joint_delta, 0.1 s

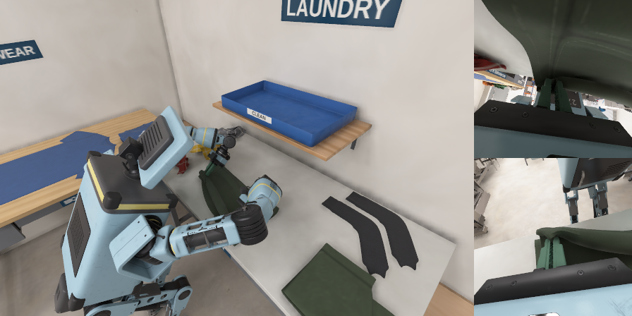R joints 148 39 -127 90 -34 110 -138, 408 -266 57, -82 1 -57, 0 100 1, 3. L joints 138 11 -121 58 151 -114 42, 494 115 48, -79 0 -61, 0 -100 1, 9. Torso joints 276. Base. Camera 73 -795 860, 46 66 -59, 80 -60 -6

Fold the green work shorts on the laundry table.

R562511527507487502518502 L534517524530467527516496 T498 B500500500
